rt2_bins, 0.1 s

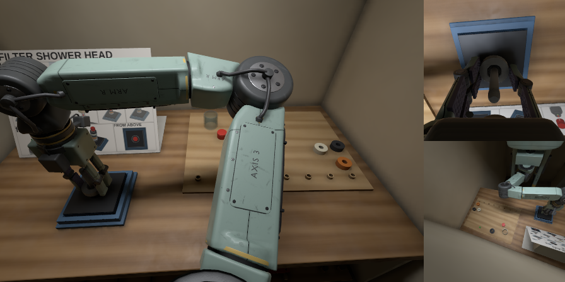R 526 261 70, 0 0 -100, 7 100 0, 46. Base. Head -3 43. Camera 238 -4 464, 72 -4 -69, -5 -100 0

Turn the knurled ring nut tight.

0 128 128 128 128 128 84 176 128 128 128 128 128
